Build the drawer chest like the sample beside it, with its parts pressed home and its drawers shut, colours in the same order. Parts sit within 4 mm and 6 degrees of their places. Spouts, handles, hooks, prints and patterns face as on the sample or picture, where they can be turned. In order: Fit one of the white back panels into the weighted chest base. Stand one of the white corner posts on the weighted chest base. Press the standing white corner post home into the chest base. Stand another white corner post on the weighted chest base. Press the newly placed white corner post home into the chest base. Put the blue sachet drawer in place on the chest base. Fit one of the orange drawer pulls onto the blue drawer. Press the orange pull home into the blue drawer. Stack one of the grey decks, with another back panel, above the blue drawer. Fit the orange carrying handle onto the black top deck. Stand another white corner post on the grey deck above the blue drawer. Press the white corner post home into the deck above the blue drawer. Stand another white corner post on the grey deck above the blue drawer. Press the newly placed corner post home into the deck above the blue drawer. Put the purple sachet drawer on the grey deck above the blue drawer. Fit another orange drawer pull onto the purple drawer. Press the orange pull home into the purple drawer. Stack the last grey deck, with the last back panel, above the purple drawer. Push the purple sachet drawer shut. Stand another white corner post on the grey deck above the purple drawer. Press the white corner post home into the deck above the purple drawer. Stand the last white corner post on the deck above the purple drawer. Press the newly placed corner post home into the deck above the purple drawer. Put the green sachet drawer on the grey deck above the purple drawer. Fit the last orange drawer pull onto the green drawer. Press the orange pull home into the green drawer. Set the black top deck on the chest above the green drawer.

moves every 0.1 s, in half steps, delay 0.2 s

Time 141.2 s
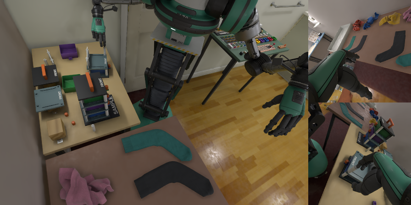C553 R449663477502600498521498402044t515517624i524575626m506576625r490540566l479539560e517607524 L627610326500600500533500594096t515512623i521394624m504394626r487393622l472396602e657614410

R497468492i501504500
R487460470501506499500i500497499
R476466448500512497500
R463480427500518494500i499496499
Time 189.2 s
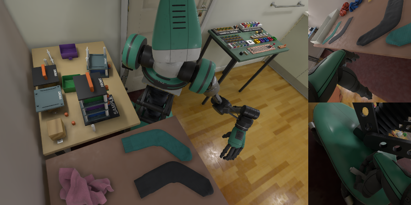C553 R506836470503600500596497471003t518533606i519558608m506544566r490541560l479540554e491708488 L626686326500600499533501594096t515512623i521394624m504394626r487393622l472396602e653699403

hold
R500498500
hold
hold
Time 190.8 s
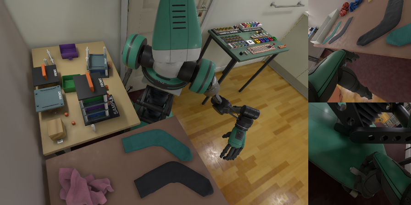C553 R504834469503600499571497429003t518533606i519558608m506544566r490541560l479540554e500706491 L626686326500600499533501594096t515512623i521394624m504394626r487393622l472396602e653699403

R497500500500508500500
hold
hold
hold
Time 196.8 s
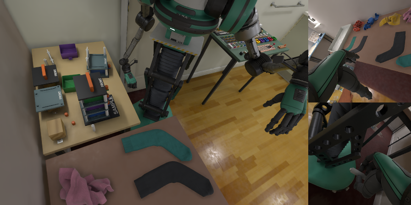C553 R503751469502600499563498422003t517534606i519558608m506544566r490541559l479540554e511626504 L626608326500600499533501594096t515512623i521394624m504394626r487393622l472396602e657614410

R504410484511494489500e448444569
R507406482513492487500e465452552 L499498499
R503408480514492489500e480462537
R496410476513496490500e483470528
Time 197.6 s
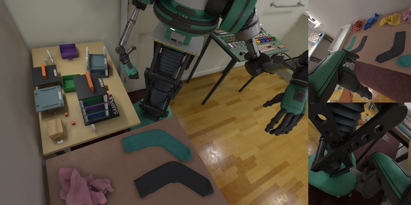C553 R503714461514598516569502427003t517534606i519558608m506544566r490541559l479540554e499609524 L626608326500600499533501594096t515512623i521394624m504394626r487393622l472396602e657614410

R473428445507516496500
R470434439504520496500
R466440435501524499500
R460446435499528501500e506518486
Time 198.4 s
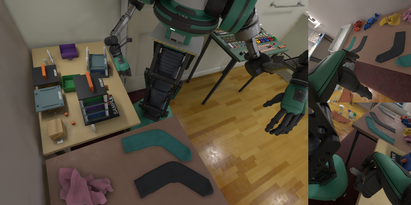C553 R490687437523596515544503410003t517534606i519558608m506544566r490541559l479540554e496613521 L626608326500600499533501594096t515512623i521394624m504394626r487393622l472396602e657614410

R431472448493528513500
R425478453493528516500
R422484456492526517500
R421494461493524518500
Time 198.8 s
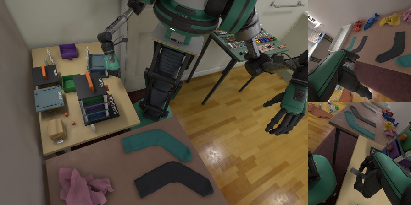C553 R476680425518598507525502403003t517534606i519558608m506544566r490541559l479540554e495617516 L626608326500600499533501594096t515512623i521394624m504394626r487393622l472396602e657614410

R422506462493524518500e486518475
R433528470494520517500
R450550479496514513500
R473562487499508507500
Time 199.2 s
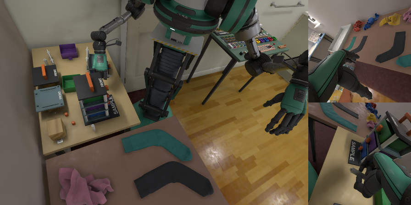C553 R459680416506600500507499400003t517534606i519558608m506544566r490541559l479540554e492622510 L626608326500600499533501594096t515512623i521394624m504394626r487393622l472396602e657613410

R490562496
R500552500
R501540501
R500522500499500501500
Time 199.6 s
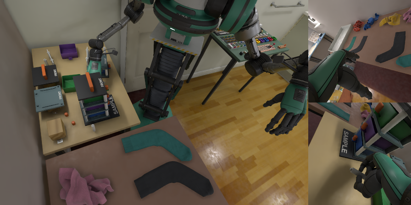C553 R453693414502600499502499400003t517534606i519558608m506544566r490541559l479540554e492625506 L626608326500600499533501594096t515512623i521394624m504394626r487393622l472396602e657614410

hold
hold
hold
R501506501
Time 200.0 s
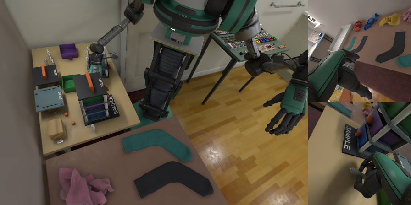C553 R453697414501600498502498400003t517534606i519558608m506544566r490541559l479540554e492625506 L626608326500600499533501594096t515512623i521394624m504394626r487393622l472396602e657614410

R501514501
R500518500
R499516499
R500514500
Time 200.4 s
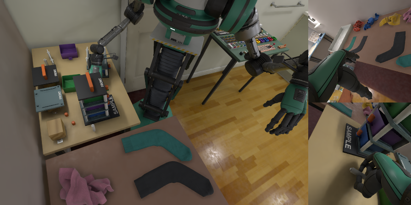C553 R454699414501600499502499400003t517534606i519558608m506544566r490541559l479540554e492625505 L626608326500600499533501594096t515512623i521394624m504394626r487393622l472396602e657614410

R500510500
hold
hold
hold
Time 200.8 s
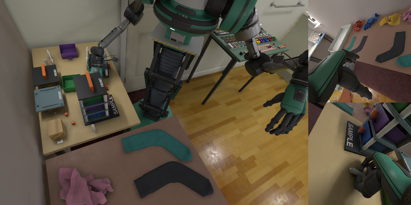C553 R454702414501600499502498400003t517534606i519558608m506544566r490541559l479540554e492626504 L626608326500600499533501594096t515512623i521394624m504394626r487393622l472396602e657614410

Rt500501499i500498499
Rt500499500i500499500
Ri500501500
Rt500498500i500502500
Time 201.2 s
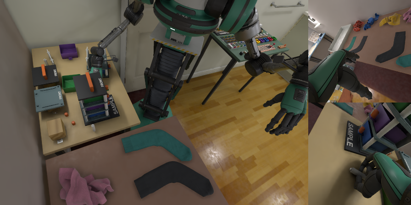C553 R454702414501600498502498400003t517534606i518559608m506544566r490541559l479540554e492626504 L626608326500600499533501594096t515512623i521394624m504394626r487393622l472396602e657614410

Rt500497500i500503499
Rt500497500i500503500
Rt500493502i499508500m500500504r500500502l500500502
Rt500495500m500500506r500500503l500498503
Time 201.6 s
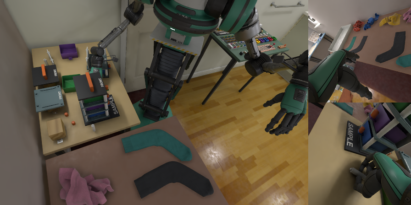C553 R454702414501600498502498400007t517531606i518561608m506544566r490541559l479540554e492626504 L626608326500600499533501594096t515512623i521394624m504394626r487393622l472396602e657614410

Rm500500506r500500504
Rm500500504l501499503
Rr500500502
Rr500500502
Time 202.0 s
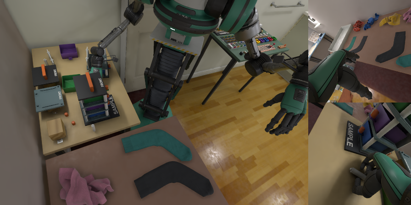C553 R454702414501600498502498400016t517525606i518568608m506544572r490541563l479538557e492626504 L626608326500600499533501594096t515512623i521394624m504394626r487393622l472396602e657614410

Rm500500501l500500501
hold
R500498500r500499501
R500496500
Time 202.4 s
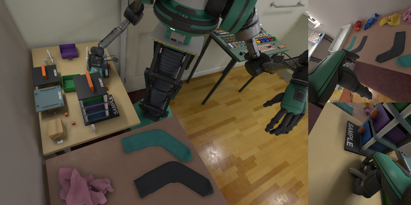C553 R454702414501600498502498400016t517525606i518568608m506543574r490541565l479539559e492626504 L626608326500600499533501594096t515512623i521394624m504394626r487393622l472396602e657614410

R500488500
R500478500
R500468500
R499462501e506496508
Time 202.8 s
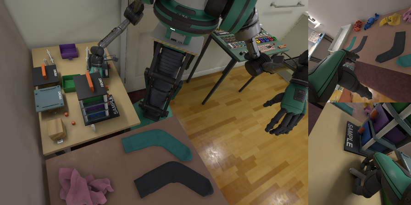C553 R454700414501600498502498400016t517525606i517568608m506543574r490540566l479538559e492625505 L626608326500600499533501594096t515512623i521394624m504394626r487393622l472396602e657614410

R500464500
R501472499
R500484500
R499494501
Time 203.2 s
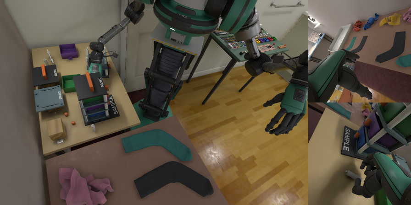C553 R454693414501600498502498400016t517525606i517568608m506543574r490540566l479538559e493624507 L626608326500600499533501594096t515512623i521394624m504394626r487393622l472396602e657614410

hold
hold
hold
Rt500500501i499501502
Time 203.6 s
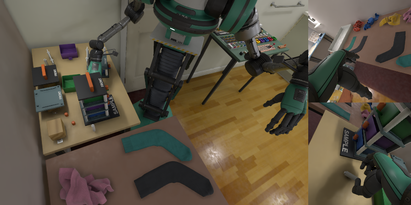C553 R453692414501600498502498400016t517525606i517568608m506543574r490540566l479538559e493624507 L626608326500600499533501594096t515512623i521394624m504394626r487393622l472396602e657614410

Rt500494509i498508510
Rt500482517i497522517
Rt500471516i498529513
Rt498471507i500523505
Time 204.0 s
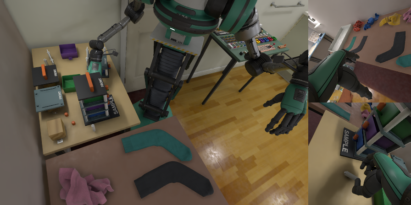C553 R453692414501600499502498400022t518521612i516574616m506543574r490540566l479538559e493624507 L626608326500600499533501594096t515512623i521394624m504394626r487393622l472396602e657614410

Ri501514499
Rt498491498
hold
hold
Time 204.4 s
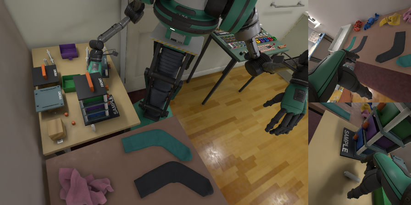C553 R453692414501600499502498400069t516490624i515604624m506543574r490540566l479538559e493624507 L626608326500600499533501594096t515512623i521394624m504394626r487393622l472396602e657614410

hold
hold
R500484500t500505501i500495501
R499468499501500501500t500511501i500489501
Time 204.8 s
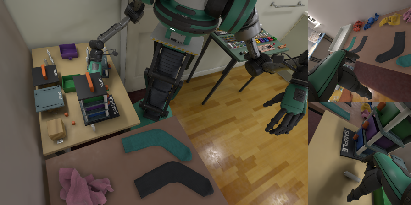C553 R453692414501600498502498400071t515488623i515604624m506543574r490540566l479538559e493624507 L626608326500600499533501594096t515512623i521394624m504394626r487393622l472396602e657614410

R496456496506500508500t500513501i500489500
R494452492510500516500t500513500i500493499
R496462490510500521500t500512500i500492499
R500478489511500525500t500513500i500488500
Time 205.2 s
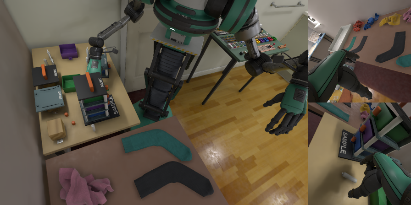C553 R453685413497600501502501400052t515500624i515591626m506543574r490540566l479538559e492624508 L626608326500600499533501594096t515512623i521394624m504394626r487393622l472396602e657614410

R507490490509500528500t500513500i500488500
R513496493506498531500t500511500i500489500
R518502499503498531500t501509499i501490499m500500499l500501500e530496510
R523506500501498530500t500498500i500499500m499500500e523490517
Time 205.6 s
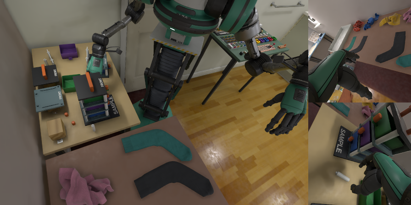C553 R452680412478597508501509400030t515516624i515578625m506543574r490540566l479538559e496625507 L626608326500600499533501594096t515512623i521394624m504394626r487393622l472396602e657614410

R521508501497498531500t500501500i500499500m500500501e518486521
R517506506494496531500t500510498i501488498m500500499r500500499e521484524
R511504511492496528500t500501500i500499500m501500500r500500501e523480528
R507506513489496525500t500507499i500494499m500500499r499500500e521476527
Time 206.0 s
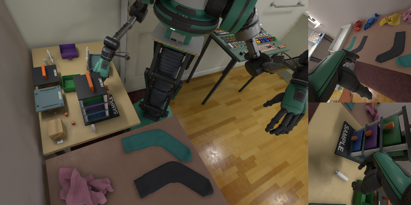C553 R456681412456590508500509400024t515519624i516573625m506543574r490540566l479539559e501622511 L626608326500600499533501594096t515512623i521394624m504394626r487393622l472396602e657614410

R504520513489496523500t500496501i499507501m500500501r500500501e517482520
R501536510490496516500e513492510
R500542506e500500500
R500534503e489502497
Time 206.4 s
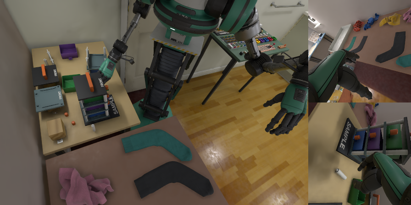C553 R457684414441581500502502400018t515524624i515570625m506543574r490540566l479539559e505619515 L626608326500600499533501594096t515512623i521394624m504394626r487393622l472396602e657614410

R500518500e489502497
Re494502500
hold
R499500501
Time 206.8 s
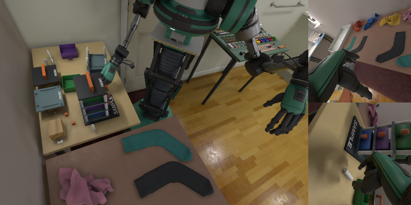C553 R457690414440580498503500400022t515521624i515573625m506543574r490540566l479539559e503619515 L626608326500600499533501594096t515512623i521394624m504394626r487393622l472396602e657614410

R499502501
R499510501500498503500
R499520501e494502497
R500528500e486504494
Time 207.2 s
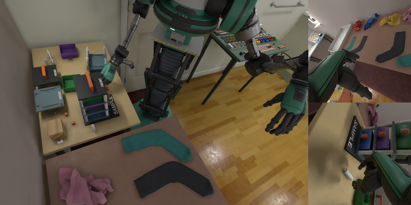C553 R457690414439580498503500400022t515521624i515573625m506543574r490540566l479539559e503619515 L626608326500600499533501594096t515512623i521394624m504394626r487393622l472396602e657614410

R500530500
R500528500
R500522500
R500514500
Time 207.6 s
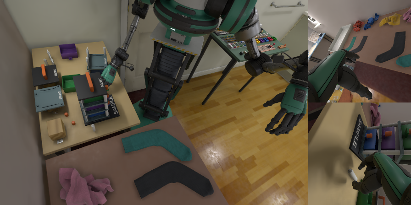C553 R457696415439579498504500400022t515521624i515573625m506543574r490540566l479539559e502621513 L626608326500600499533501594096t515512623i521394624m504394626r487393622l472396602e657614410

Re489500500
R500502500
hold
hold
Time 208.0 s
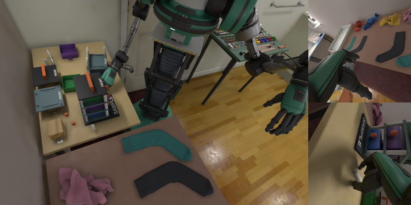C553 R457699414439579498504500400022t515521624i515573625m506543574r490540566l479539559e501621512 L626608326500600499533501594096t515512623i521394624m504394626r487393622l472396602e657614410

Rt500499500
Rt500503500i500498500
Rt500505500i500496500
Ri500496500
